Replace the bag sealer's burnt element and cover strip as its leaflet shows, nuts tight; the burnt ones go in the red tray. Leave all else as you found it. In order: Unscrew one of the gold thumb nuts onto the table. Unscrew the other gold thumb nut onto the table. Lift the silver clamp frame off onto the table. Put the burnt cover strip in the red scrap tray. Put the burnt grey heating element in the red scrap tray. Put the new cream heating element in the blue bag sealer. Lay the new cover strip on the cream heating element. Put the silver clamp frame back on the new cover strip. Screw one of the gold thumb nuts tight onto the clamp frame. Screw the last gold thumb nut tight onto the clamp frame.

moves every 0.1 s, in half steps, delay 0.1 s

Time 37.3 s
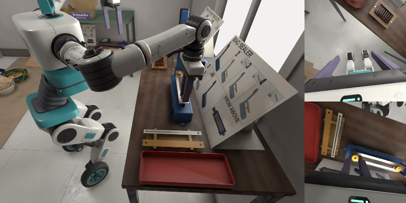C541 R538600373500600500485500599025e474546335 L450574496500600500567500425128e388518537

hold
R498500502500500500500
R498498500
R500492500
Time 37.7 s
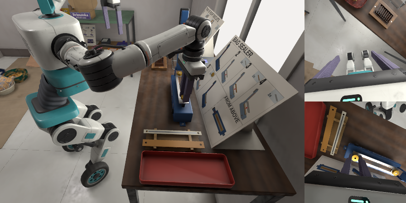C541 R538600373500600500481500598025e475546335 L450574496500600500567500425128e388518537

R500486500
R500480500
R498474500500502500500
R490478498500512500500e490476500
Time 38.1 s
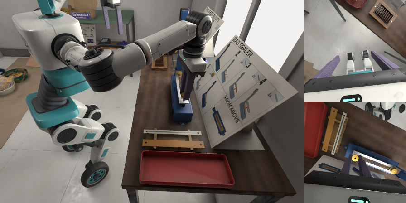C541 R538597373500600500481500598025e475546335 L450574496500600500567500425128e388518537

R482488497500524500500e478466495
R470500495500538500500
R462514495500552500500
R454524494500560500500
